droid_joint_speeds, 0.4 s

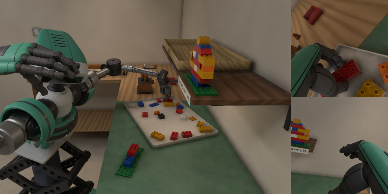R joints 13 92 74 91 105 -82 23, 404 -440 464, 58 42 -70, 80 -12 59, 96, tips 15 -12 123, 21 106 124, 4 106 125, -13 107 122, -28 104 102. L joints 135 67 -123 85 64 -92 100, 567 531 24, 0 1 -100, -10 -99 -1, 28, tips 15 -24 125, 24 -68 126, 6 -67 126, -10 -40 66, -22 -39 59. Torso joints 133. Base. Camera 683 -865 621, -17 91 -39, 98 19 1

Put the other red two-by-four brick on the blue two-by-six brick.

[0.00, 0.00, 0.00, 0.00, 0.00, 0.00, 0.00, 0.00, 0.000, 0.000, 0.000, 0.000, 0.000, 0.000, 0.000, 0.000, 0.000, 0.000, 0.000, 0.000, 0.000, 0.000, 0.000, 0.01, 0.00, 0.01, 0.00, 0.00, -0.01, -0.01, 0.88, 0.008, -0.073, -0.031, -0.005, 0.040, -0.013, -0.003, 0.036, -0.014, 0.000, 0.000, -0.011, 0.001, -0.003, -0.010, 0.000, 0.000, 0.000, 0.000]
